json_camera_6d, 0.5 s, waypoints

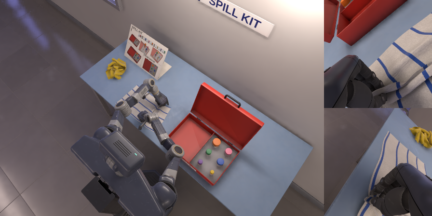R -146 104 1705, 4 45 89, -72 -60 34, 0, tips 14 40 124, 22 52 126, 2 50 125, -12 47 122, -28 49 109. L -9 -17 1762, 4 45 89, -77 -55 32, 0, tips 16 -31 123, 21 -44 124, 3 -44 124, -12 -47 122, -28 -88 110. Base. Camera 2393, -4 -46 -89
{"right": {"position": [-0.146, 0.104, 1.705], "rotation": [-0.689, 0.658, -0.302, -0.723, -0.601, 0.340], "gripper": 0.000, "thumb": [0.014, 0.040, 0.124], "index": [0.022, 0.052, 0.126], "middle": [0.002, 0.050, 0.125], "ring": [-0.012, 0.047, 0.122], "little": [-0.028, 0.049, 0.109]}, "left": {"position": [-0.009, -0.017, 1.762], "rotation": [-0.636, 0.700, -0.326, -0.771, -0.553, 0.316], "gripper": 0.000, "thumb": [0.016, -0.031, 0.123], "index": [0.021, -0.044, 0.124], "middle": [0.003, -0.044, 0.124], "ring": [-0.012, -0.047, 0.122], "little": [-0.028, -0.088, 0.110]}, "base": [0.000, 0.000, 0.000]}

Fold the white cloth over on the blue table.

{"right": {"position": [-0.146, 0.087, 1.670], "rotation": [-0.690, 0.657, -0.304, -0.723, -0.600, 0.344], "gripper": 0.000, "thumb": [0.020, 0.075, 0.105], "index": [0.018, 0.029, 0.115], "middle": [0.005, 0.041, 0.120], "ring": [-0.012, 0.048, 0.122], "little": [-0.028, 0.050, 0.109]}, "left": {"position": [-0.012, -0.034, 1.726], "rotation": [-0.637, 0.698, -0.328, -0.770, -0.553, 0.318], "gripper": 0.000, "thumb": [0.019, -0.062, 0.110], "index": [0.018, -0.027, 0.115], "middle": [0.005, -0.037, 0.120], "ring": [-0.012, -0.047, 0.122], "little": [-0.028, -0.089, 0.110]}, "base": [0.000, 0.000, 0.000]}
